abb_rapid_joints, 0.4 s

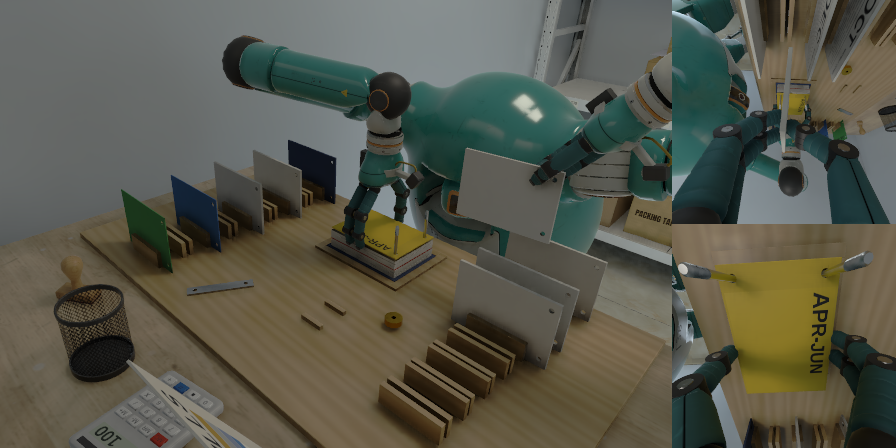R joints 130 52 -74 128 110 -87 105, 329 -37 62, 0 -1 -100, 100 1 0, 101, tips 0 -60 145, 12 58 147, -12 58 147. L joints 129 120 -64 128 -26 81 49, 294 219 234, 1 -64 -77, 100 1 1, 0, tips 0 9 144, 12 -7 146, -12 -7 146. Torso joints 375. Base. Camera 963 488 512, -62 -62 -48, -71 70 2
T_ROB_R: MoveAbsJ [130.0,51.6,-73.9,128.2,109.9,-86.8,104.8], vmax, fine, tool0;
T_ROB_R: g_MoveTo 100.8;
T_ROB_R: Set_thumb [0.0,-60.1,145.3];
T_ROB_R: Set_index [11.5,57.8,146.8];
T_ROB_R: Set_middle [-11.5,57.8,147.0];
T_ROB_L: MoveAbsJ [129.1,120.2,-63.5,128.5,-26.2,81.2,48.5], vmax, fine, tool0;
T_ROB_L: g_MoveTo 0.0;
T_ROB_L: Set_thumb [0.0,8.6,144.0];
T_ROB_L: Set_index [11.5,-7.3,145.7];
T_ROB_L: Set_middle [-11.5,-7.5,146.1];
Set_torso [375.1];
Set_base [0.0,0.0,0.0];

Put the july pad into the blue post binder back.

T_ROB_R: MoveAbsJ [129.8,51.5,-74.1,128.3,109.6,-86.6,104.9], vmax, fine, tool0;
T_ROB_R: g_MoveTo 110.5;
T_ROB_R: Set_thumb [0.0,-65.7,145.1];
T_ROB_R: Set_index [11.5,62.3,146.7];
T_ROB_R: Set_middle [-11.5,62.4,146.8];
T_ROB_L: MoveAbsJ [129.1,120.3,-63.6,128.5,-26.2,81.1,48.3], vmax, fine, tool0;
T_ROB_L: Set_thumb [0.0,-13.0,131.2];
T_ROB_L: Set_index [11.5,9.6,136.7];
T_ROB_L: Set_middle [-11.5,9.8,137.7];
